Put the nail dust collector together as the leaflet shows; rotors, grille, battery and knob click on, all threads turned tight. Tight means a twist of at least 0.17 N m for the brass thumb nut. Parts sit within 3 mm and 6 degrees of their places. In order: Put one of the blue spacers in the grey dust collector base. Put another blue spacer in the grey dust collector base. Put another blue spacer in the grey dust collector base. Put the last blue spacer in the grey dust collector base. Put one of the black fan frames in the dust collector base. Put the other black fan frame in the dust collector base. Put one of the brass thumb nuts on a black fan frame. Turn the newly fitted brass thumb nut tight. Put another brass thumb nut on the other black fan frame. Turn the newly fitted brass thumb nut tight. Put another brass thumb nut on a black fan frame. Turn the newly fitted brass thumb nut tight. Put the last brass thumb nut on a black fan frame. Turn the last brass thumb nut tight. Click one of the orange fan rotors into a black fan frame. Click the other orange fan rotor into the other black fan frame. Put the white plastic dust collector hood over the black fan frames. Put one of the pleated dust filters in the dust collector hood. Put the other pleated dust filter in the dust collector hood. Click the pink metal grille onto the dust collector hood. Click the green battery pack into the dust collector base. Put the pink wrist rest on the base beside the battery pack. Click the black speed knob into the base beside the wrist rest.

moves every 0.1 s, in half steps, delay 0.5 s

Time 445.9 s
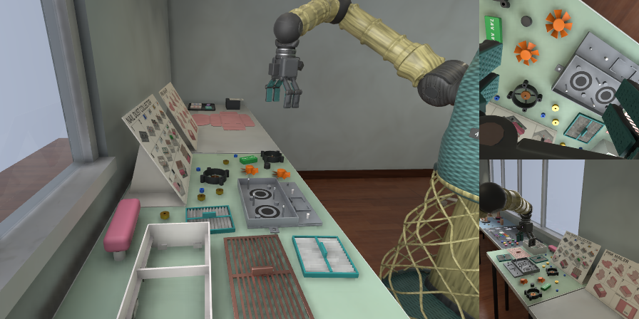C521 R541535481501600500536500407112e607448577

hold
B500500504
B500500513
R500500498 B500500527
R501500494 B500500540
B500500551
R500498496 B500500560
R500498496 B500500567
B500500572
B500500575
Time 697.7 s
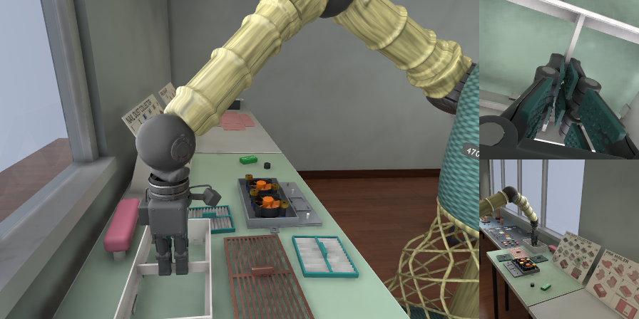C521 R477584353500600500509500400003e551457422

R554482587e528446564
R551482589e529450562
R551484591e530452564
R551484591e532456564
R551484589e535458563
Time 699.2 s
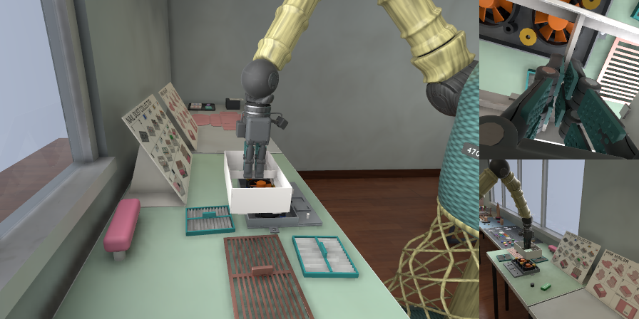C521 R517567418500600499509499400003e577418470

R502544502e470520478
R502522500e484512486
R502506500e495504493
Re500502500
R498498498
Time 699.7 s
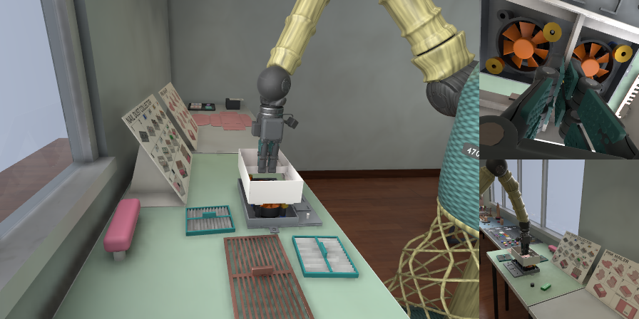C521 R527575434501600500509500400003e578418476

hold
R500504498
R500510496500498500500
R500512498
R500512500
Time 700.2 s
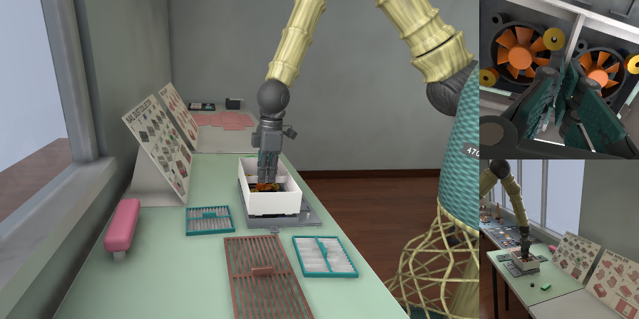C521 R527580434500600500509500400003e576420475

R500508500
hold
hold
hold
R500500498500500500518
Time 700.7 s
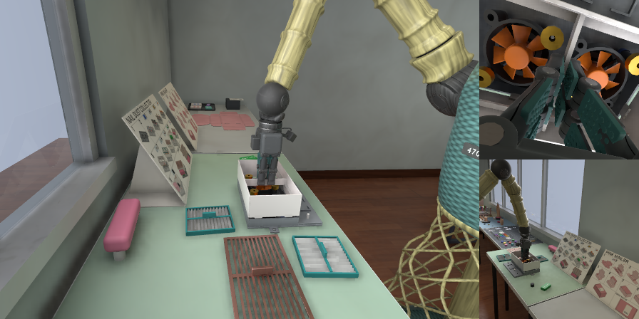C521 R527582434500600500510500400003e575421474

hold
hold
R500498502
hold
hold
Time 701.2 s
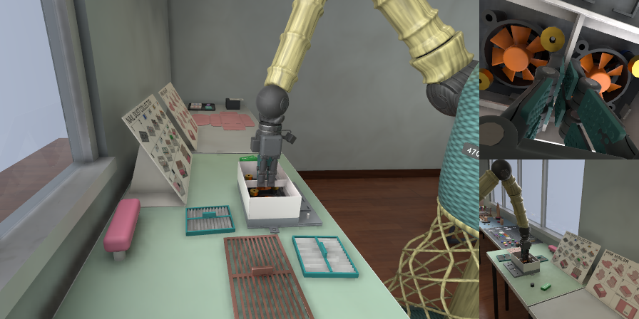C521 R527583434501600501510501400003e574422473

hold
hold
hold
hold
R502500498
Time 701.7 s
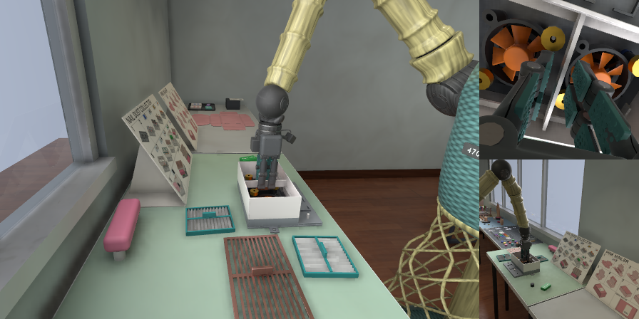C521 R526583434500600500510500400024e574422473

R502500496
R500500498
R498500498
hold
R500496498
R502478500
R500458500
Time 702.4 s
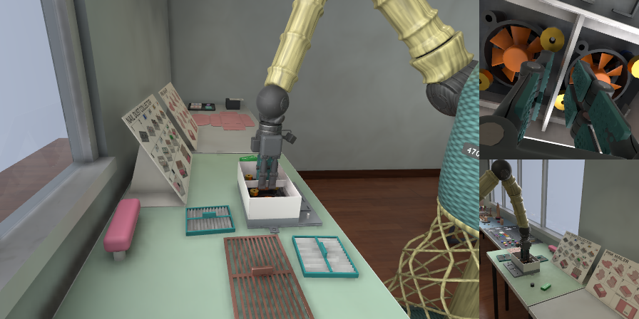C521 R527583433501600500510500400024e574422473

R493442495
R478438485e525484529
R454460468500498500500e496508514
R429488455500496500500e467528488
R416506449
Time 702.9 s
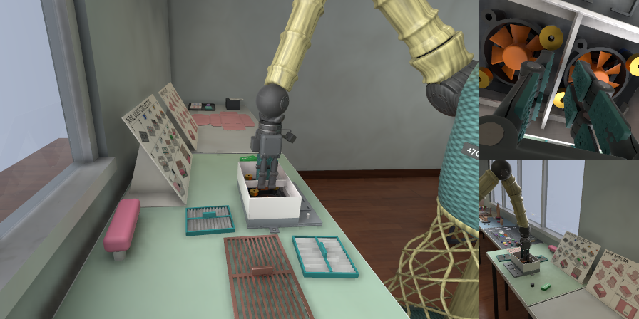C521 R527580433501600500510500400024e577419474

R416508447500496500500
R418508448
R418510448498496502500
R426524450
R437538456500496502500e452556468
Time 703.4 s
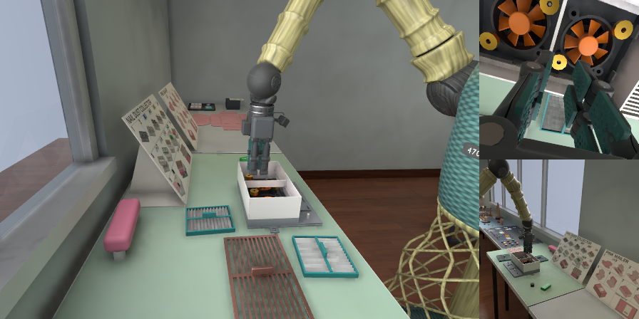C521 R514570426501600500512500401024e574422475

R456550468
R470556480
R485552492
R494540497
R500522500
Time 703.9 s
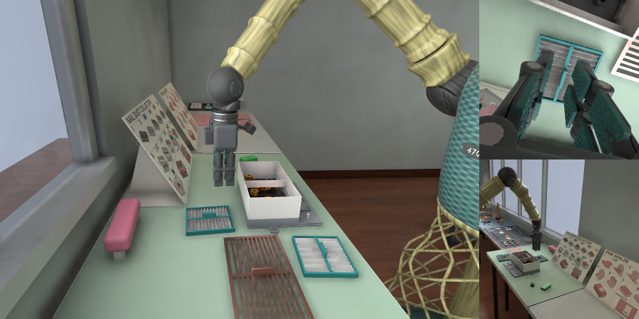C521 R493575413501600500515500401024e561436466

hold
hold
hold
R502518498
R502534496
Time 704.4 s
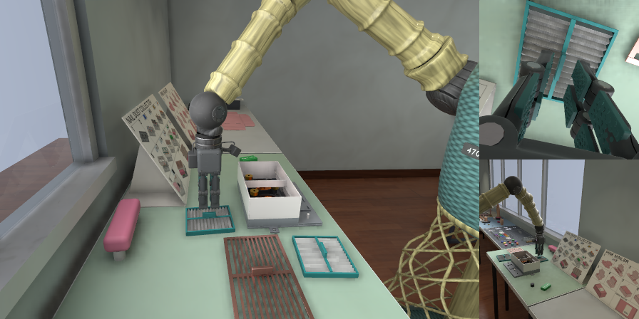C521 R487587409501600500516500401024e554444461

R502540498
R500532500
R500518502
hold
R502500500
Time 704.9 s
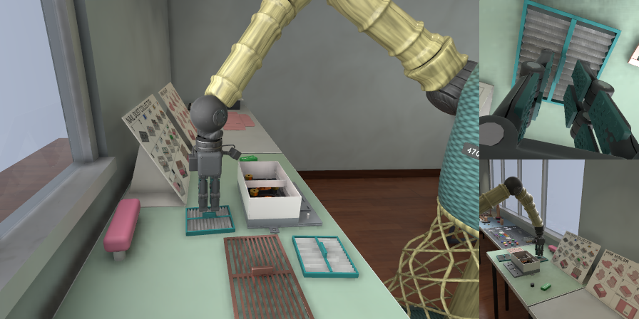C521 R487590409500600500516500401024e553446460

R502500498
R500500498500500500482
hold
hold
hold
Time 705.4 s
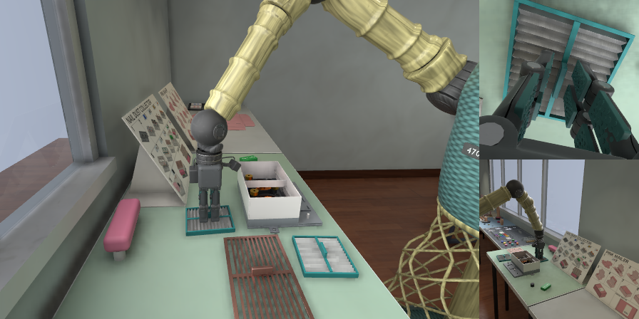C521 R487596409500600500516500401024e551449459

hold
R500498498500500500497
hold
hold
hold
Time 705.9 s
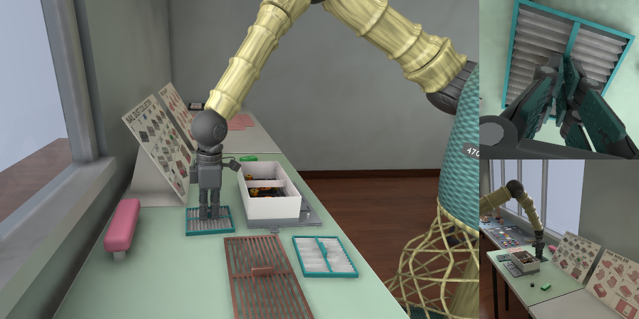C521 R487596409500600500516500401005e551449459

R500476500
R500448500e518472520
R502424500
R502412500
R506410501
R512412503
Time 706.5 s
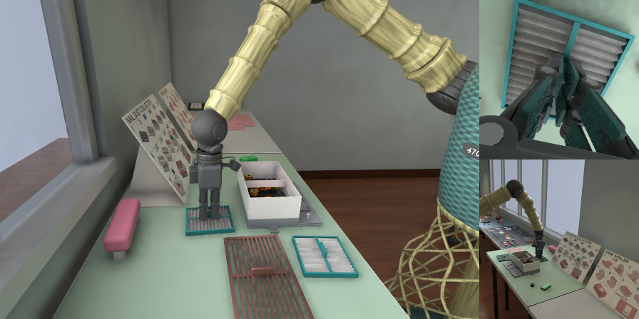C521 R487596409500600500516500401005e552448459

R529418508e543448529
R551430512500502500500
R576454519500504500500
R596480522500506498500
R604502523500506498500e549454514
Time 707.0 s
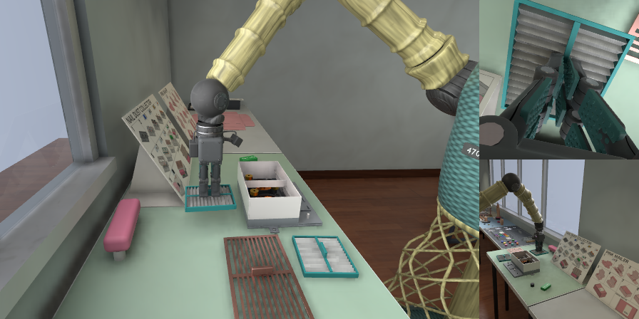C521 R488574409500600500516500401005e561434464

R604516525500506498500e543462509
R598526526e536470500
R584530520500504498500e523478493
R553536511e504494486
R524538505e488508484
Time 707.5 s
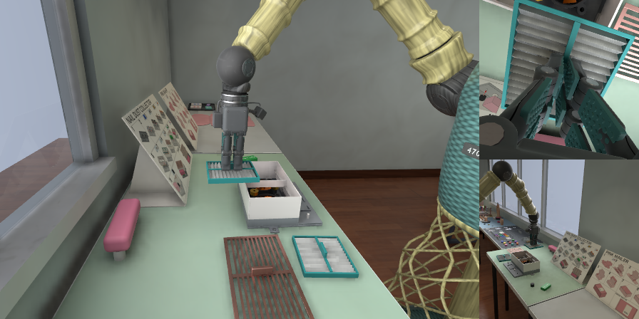C521 R507561413500600500512500401005e576419470

R506524501e487510490
R500506500e494504497
Re500502500
hold
R498502498
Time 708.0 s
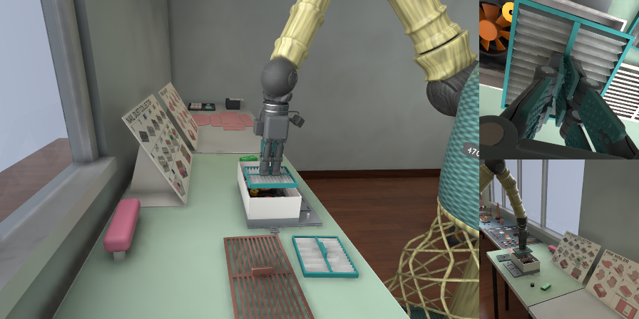C521 R528569418500600500509500400005e580415467

R500512498
R502522500500498502500
R502522500
R502518500
R502518500
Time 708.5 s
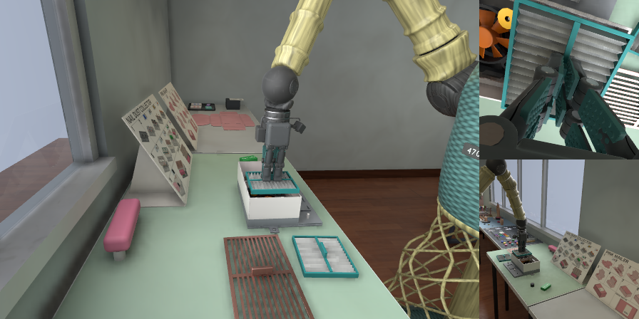C521 R528571418501600500509500400005e580416467

R500518500e486512502
R500520500e486512502
R500520500e489510495
R500512498e493506493
R500504498e498502498
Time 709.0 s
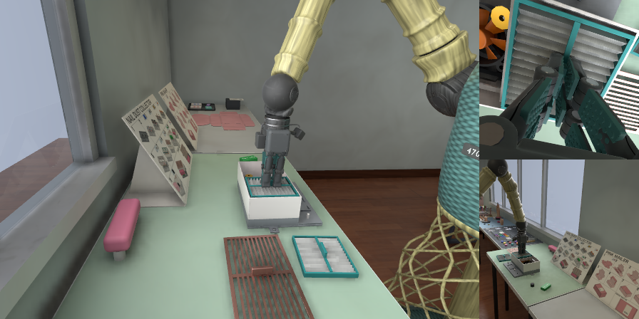C521 R528576418500600500510500400005e577418463

Re500500498
hold
R500502500498498502518
hold
hold
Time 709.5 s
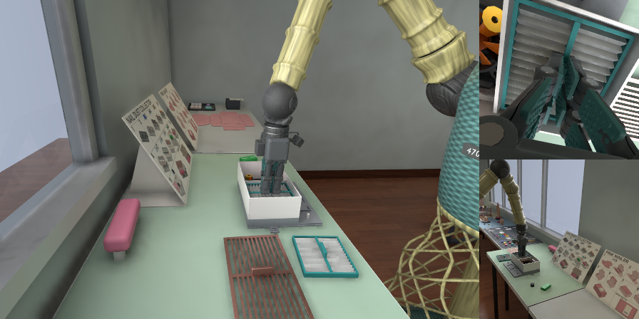C521 R528580418500600500510500400005e574420463

R500502500500500500500
hold
hold
R502502502
hold
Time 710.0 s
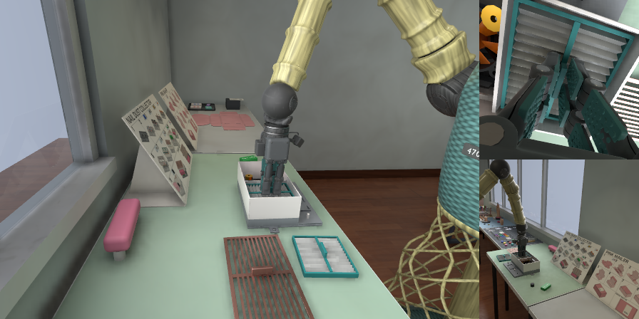C521 R528580418500600499511499401024e574420464

R500502500
R500498500
R500480500
R502458496500498500500
R512450481500482500500
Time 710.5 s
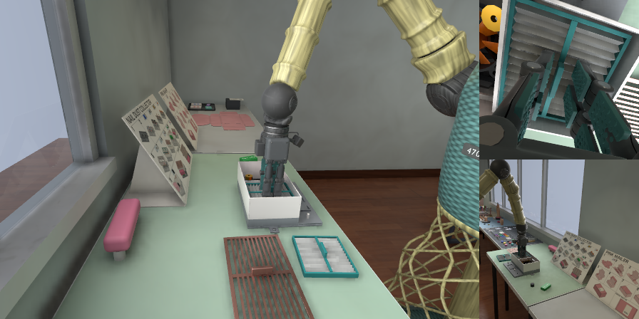C521 R528580418500600499510499401024e574420464

R525458463500464500500
R533480448502450500500
R538496440502440500500
R540504436500436500500
R540504438500436500500e481516494
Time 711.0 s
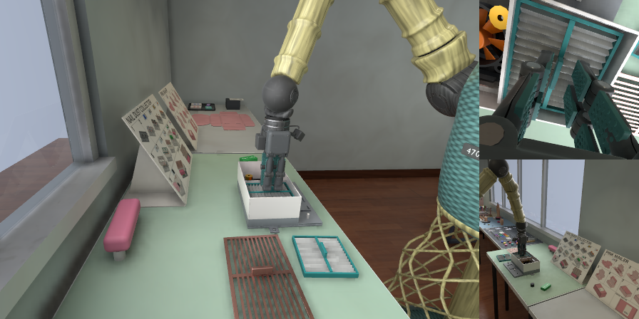C521 R529573417500600499516499401024e578417467

R542504439500436500500e477518493
R542504437500436500500e477518489
R540506434500438500500e478520483
R540508434500438500500
R538518438500438500500
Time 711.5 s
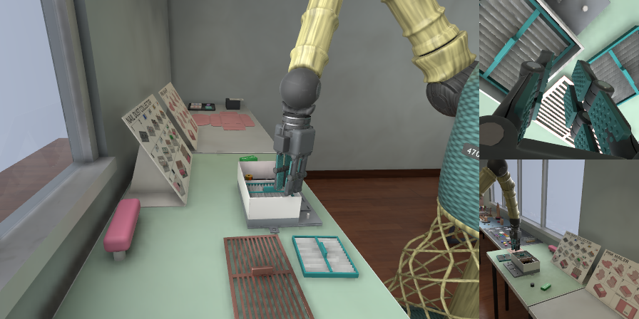C521 R539571401500600500565500424024e577418465

R537532444500442498500
R530548455500456498500e465538459
R520558468498470500500e467538456
R510554483498484500500e477530461
R505540495500494500500e485520472
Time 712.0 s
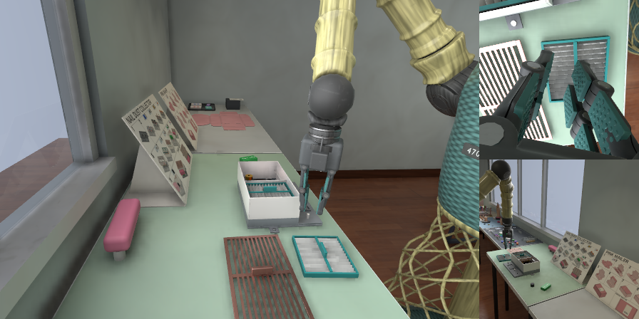C521 R550574384500600500597500475024e570423458

R502522500
hold
hold
hold
R502516502
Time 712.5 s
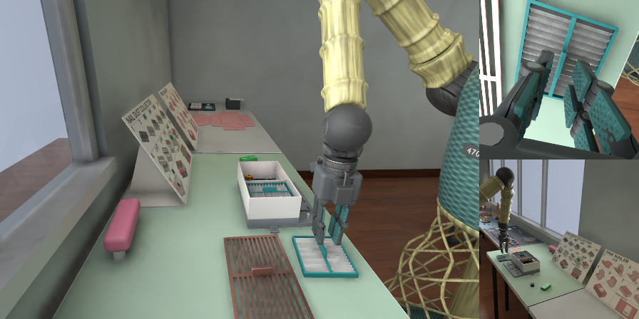C521 R554587376501600500600499500024e563432447

R501532504
R502538502
R500532502
R502518502
R502506500
hold
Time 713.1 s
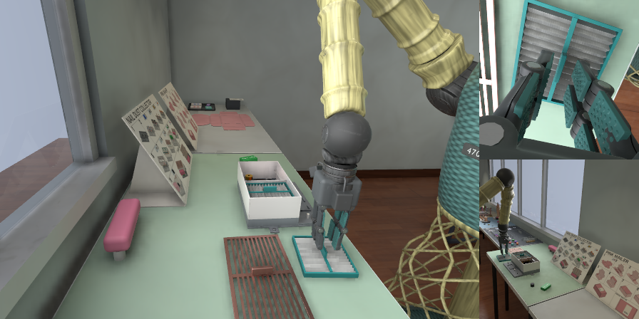C521 R554589376501600500600499500024e562433446

hold
R500500500500500500482
hold
hold
hold
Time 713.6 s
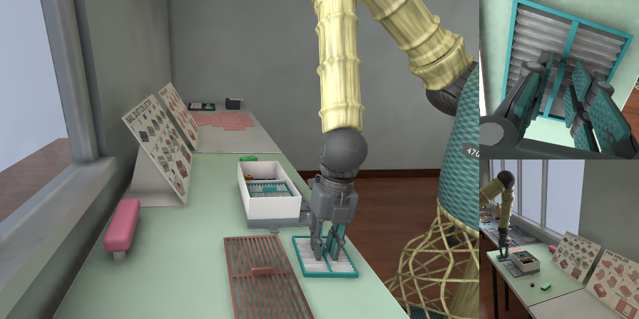C521 R555596377501600500600499500024e561436441

hold
hold
R500478500500500500497
R500452502e511478540
R497432506500504500500e519468557
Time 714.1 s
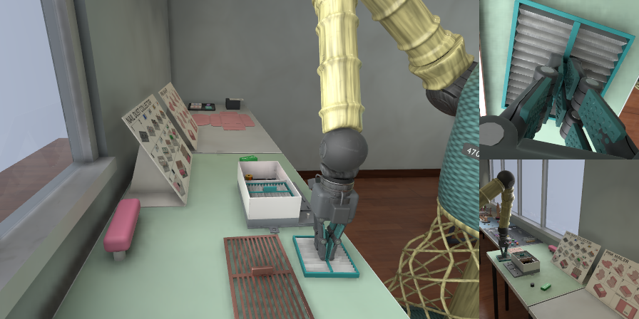C521 R555596377501600500600499500005e561436441

R495422511500508500500e526464564
R491420521500512500500e530462568
R488422529500518500500e534462571
R483428542500524500500
R475436553500532500500
R469448569500542498500
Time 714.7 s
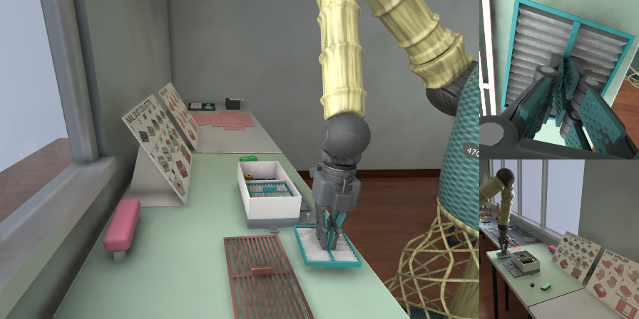C521 R554585378500600500600500498005e565429451

R464462582500550498500
R460476592500554500500e534480565
R458490596500556500500e529486556
R458502598502556500500e527490544
R458508596502558500500
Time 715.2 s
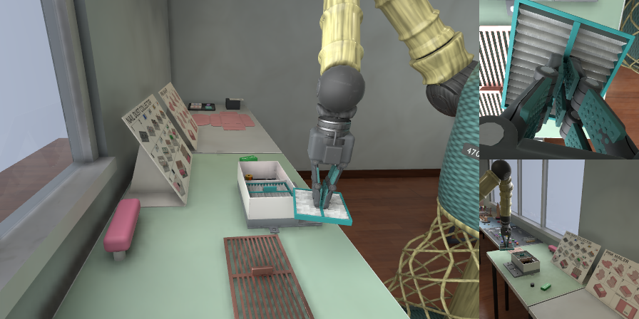C521 R550565389500600500597500475005e576419470

R458508596502558500500
R458510596502556500500
R458510596502556500500e513498528
R458512594500556500500
R461518584500550500500
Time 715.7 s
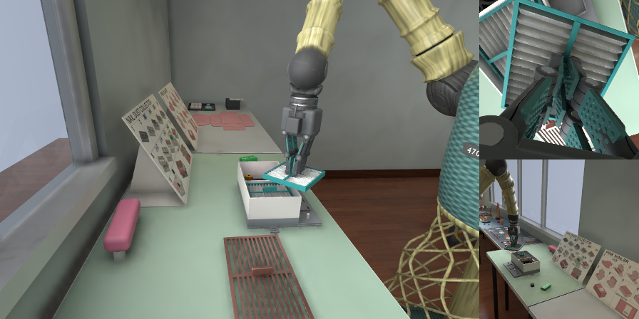C521 R539562415501600499572499430005e585416486

R469526569502542500500
R481532540502526500500
R492532519502512500500
R497520506
R500506500
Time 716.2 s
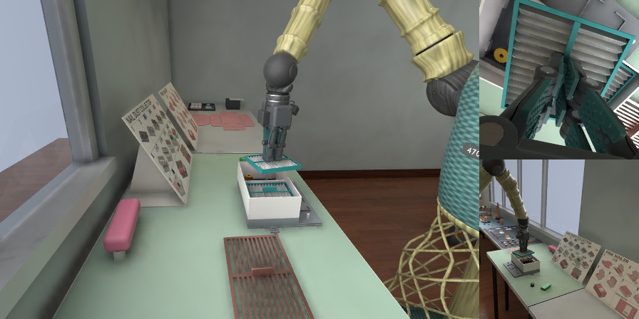C521 R528565441501600498526498403005e588416494

hold
hold
R500512496
R500522496500498500500
R500522498
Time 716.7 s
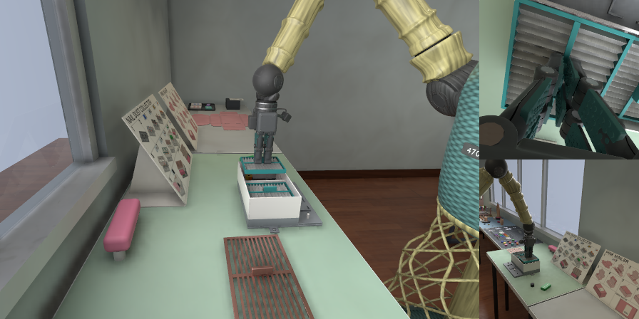C521 R525571449501600499509499400005e585418492

R500516500
R500516500
R500518498e488512501
R500520498e486512500
R500520500e487510494
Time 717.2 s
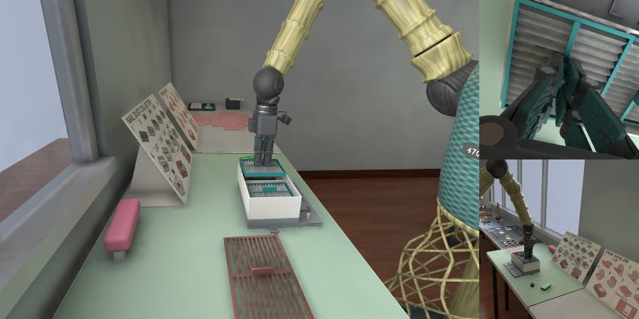C521 R525575449501600499510499401005e582420490

R500512500
hold
hold
R500502500500500500520
hold
